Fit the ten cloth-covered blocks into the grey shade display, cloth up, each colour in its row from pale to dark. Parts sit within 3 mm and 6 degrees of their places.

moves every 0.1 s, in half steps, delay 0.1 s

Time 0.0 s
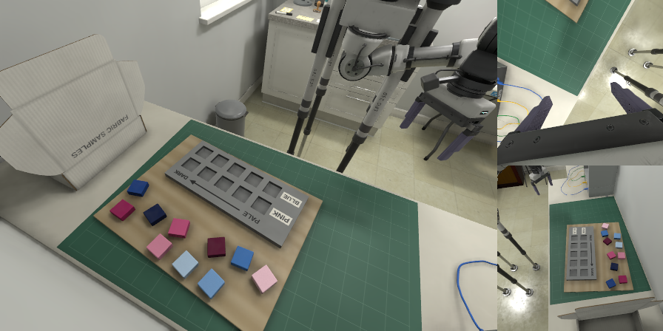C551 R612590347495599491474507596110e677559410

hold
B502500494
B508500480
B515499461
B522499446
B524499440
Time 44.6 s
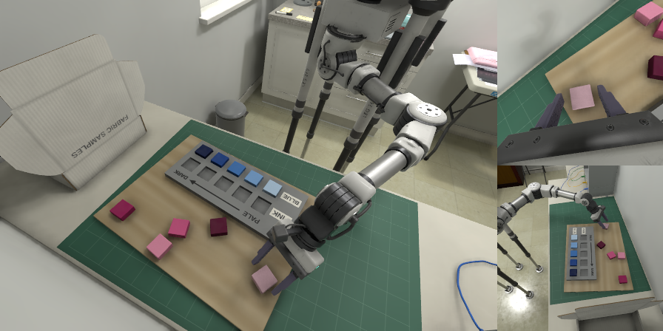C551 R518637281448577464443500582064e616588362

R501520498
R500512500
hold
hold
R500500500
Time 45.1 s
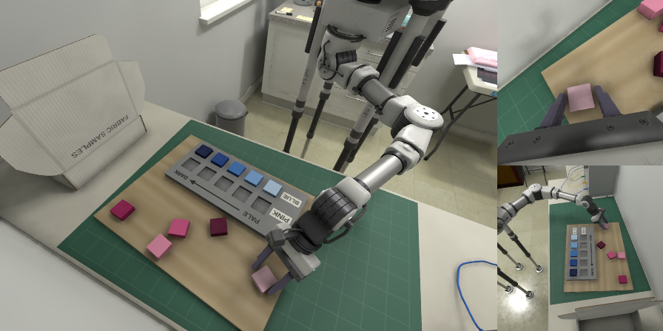C551 R518641280448577463442500582050e615590362

R500500500500500500460
R500500500500500500460
R500500500500500500490
R500500500500500500490
R500492500500500500490
R500478500
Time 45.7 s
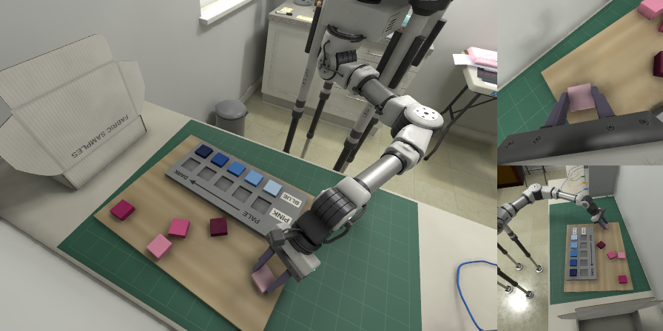C551 R518641280448577463442500582043e615590362

R500460511500498500500
R502448531500492500500
R501450559500486500500
R501464585500480500500
R500482598500476500500
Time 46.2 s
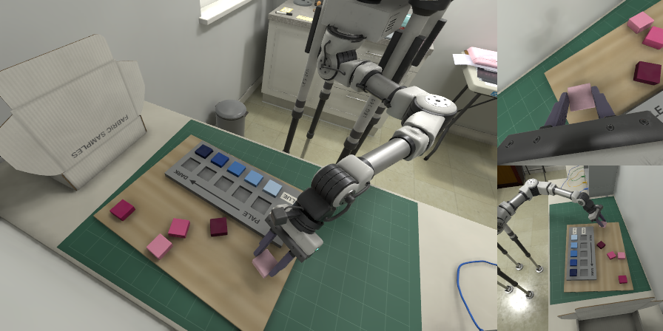C551 R518630288451577460437500578043e619583364

R500490604500476500500
R501498605502476501500
R501502605502474501500
R501506600502474501500
R500510593500476500500
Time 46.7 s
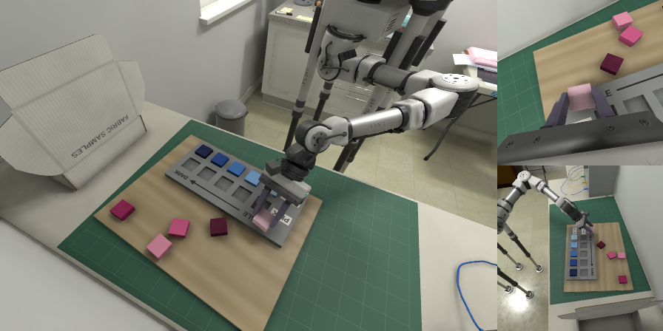C551 R518629315460577450422500562043e626571369

R501520574500482500500
R500528546502490501500
R500528522503494499500
R499518508
R499508502
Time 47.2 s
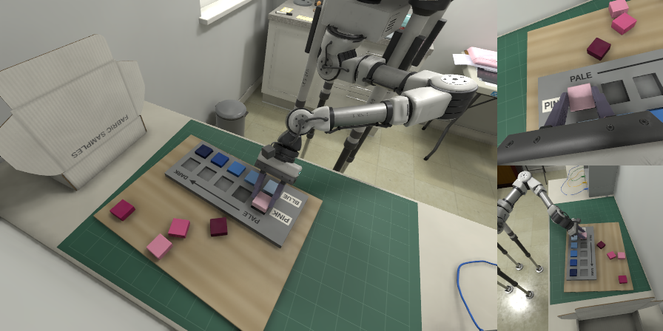C551 R518634328467577446415500553043e626572369

hold
hold
hold
R498502499
R498506499
R498510499
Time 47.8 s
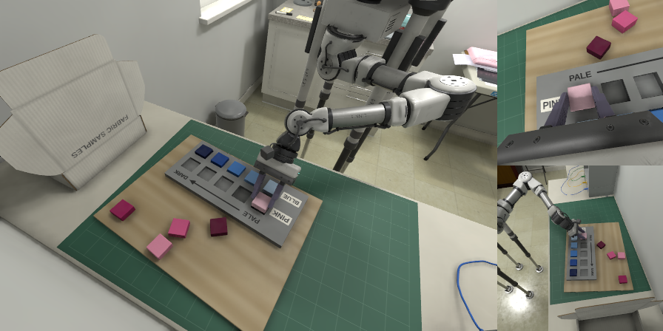C551 R518635328467577446415500553043e625572368

R500512500
R500512500
R500512500
R500512500
R500510500500500500513
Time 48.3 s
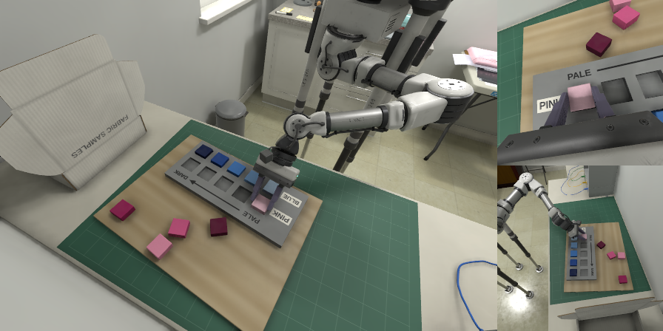C551 R518638328467577446415500552043e625574368

hold
hold
hold
hold
hold
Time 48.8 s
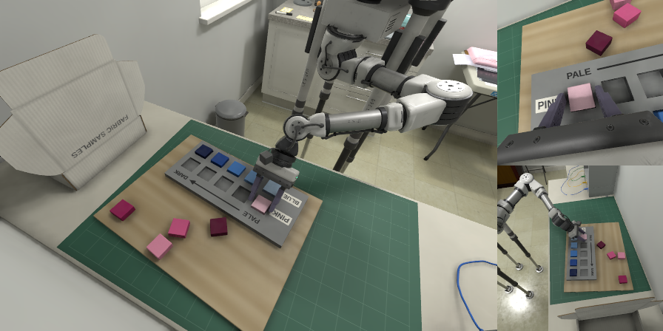C551 R518639328467577446415500553056e625575367

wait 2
R498484499
R491468496500500500508
R468458484
R438462472499500502500
R412472461
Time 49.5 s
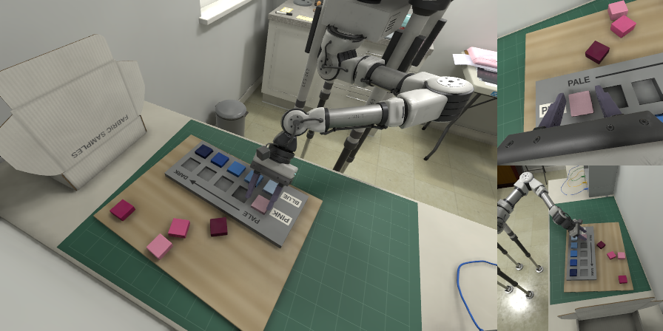C551 R514633326467577446415500552056e623572367

R398482455497502501500e404498466
R392490452e394502468
R393494451
R393496451
R393498451497502501500
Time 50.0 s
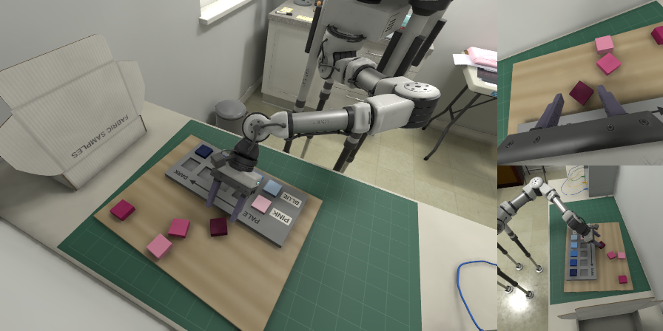C551 R489629314466577446415500553064e599573359

R392500452
R394504453
R399506455
R411512458
R435518468
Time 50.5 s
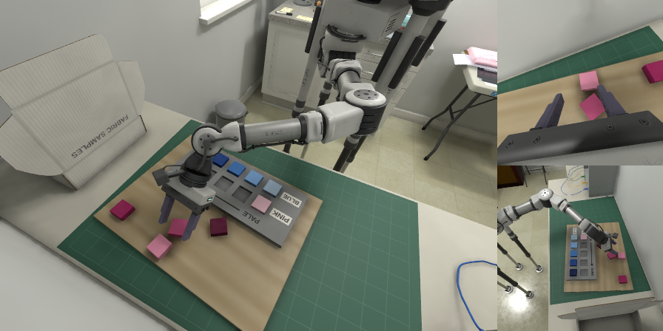C551 R463630302466577446416500554064e571578358

R458522480
R482518490
R495512496497502501500
R500506500
R500502500499500502500
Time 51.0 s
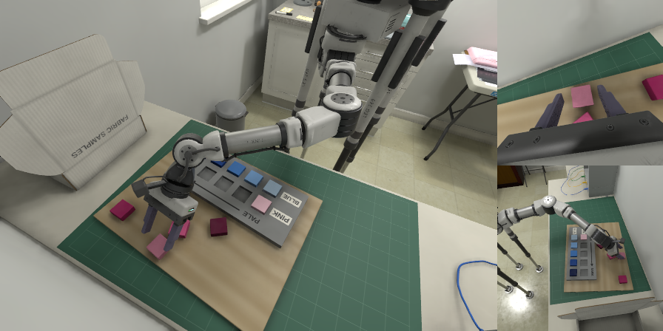C551 R455634298465576445416500554064e560582360

R500500500
hold
hold
R498510495500502500500
R496522490500504500500
R496530490500504500500
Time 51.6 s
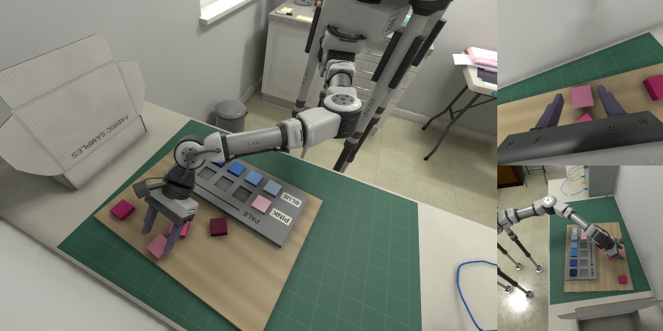C551 R455634298464576445416500555064e560583359

R496528494500504500486
R499522497
R500514500
R500506500
hold
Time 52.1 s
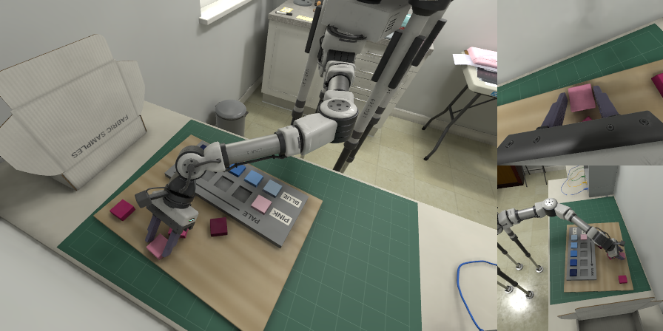C551 R454641297463576446418500557050e559586359

R500500500500500500460
R500500500500500500460
R500500500500500500490
R500500500500500500490
R500498500500500500490
R500484500
R505466504
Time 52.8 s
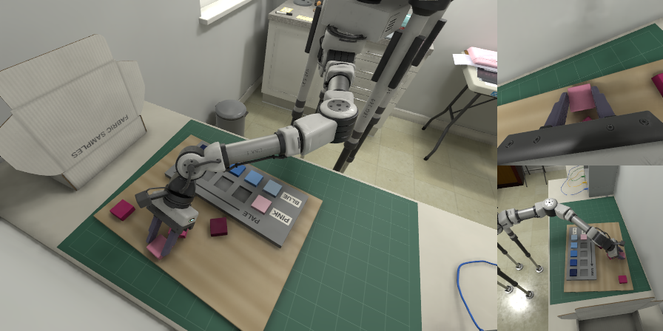C551 R454641297463576446418500557043e559586359

R522450516500498500500
R541446530
R562456548
R578472561501498498500e590458492
R586486569e595462496
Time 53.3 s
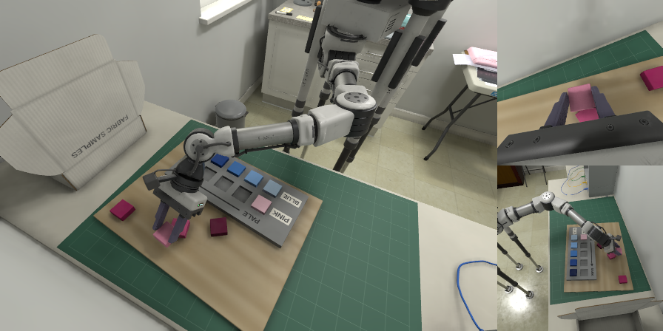C551 R461630302463575446417500556043e569579358

R590492570
R590498570502498501500
R590500570502496501500
R589504572
R590506570501498498500
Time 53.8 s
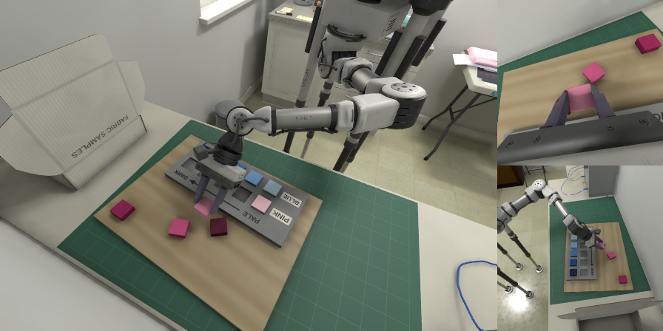C551 R483628320464575445416500554043e593572358

R585510566501498498500e577488519
R574516557e566490519
R552524541
R531530524
R513524510
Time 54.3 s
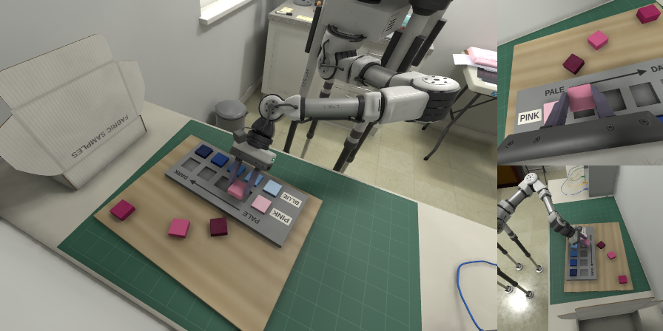C551 R501630334465576444415500553043e610570362

R505514504
hold
R500502500
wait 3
R500504500
R500508500
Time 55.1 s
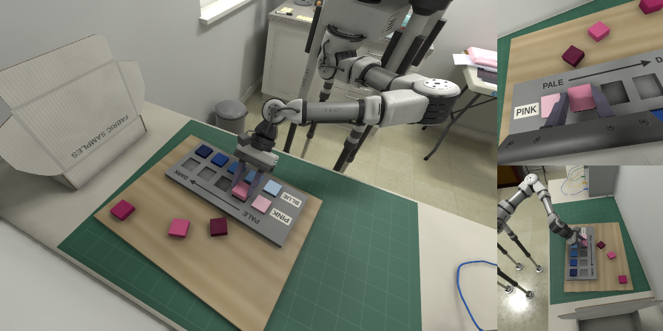C551 R504634337465576445415500553043e612572363

R500512500
R500512500
R500514500
R500514500
R500512500
